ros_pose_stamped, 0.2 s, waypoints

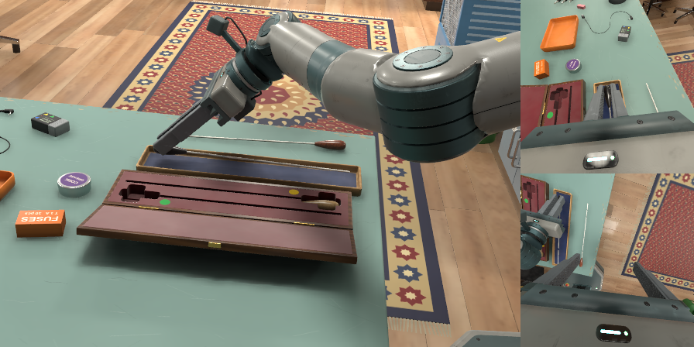R 644 -247 278, 0 0 -100, 0 -100 0, 128. L 798 -24 44, 70 -6 -71, -9 -100 0, 16. Camera 656 907 531, -1 -87 -50, -100 -2 6
right_pose: {position: {x: 0.6443, y: -0.2466, z: 0.2784}, orientation: {x: -1.000, y: 0.000, z: 0.001, w: 0.000}}
right_gripper: {position: 0.1280}
left_pose: {position: {x: 0.7984, y: -0.0240, z: 0.0442}, orientation: {x: 0.923, y: -0.044, z: 0.382, w: 0.017}}
left_gripper: {position: 0.0162}

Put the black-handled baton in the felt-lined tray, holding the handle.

right_pose: {position: {x: 0.6445, y: -0.2459, z: 0.2784}, orientation: {x: -1.000, y: 0.000, z: 0.000, w: 0.000}}
left_pose: {position: {x: 0.7985, y: -0.0239, z: 0.0302}, orientation: {x: 0.923, y: -0.044, z: 0.382, w: 0.017}}
left_gripper: {position: 0.0001}
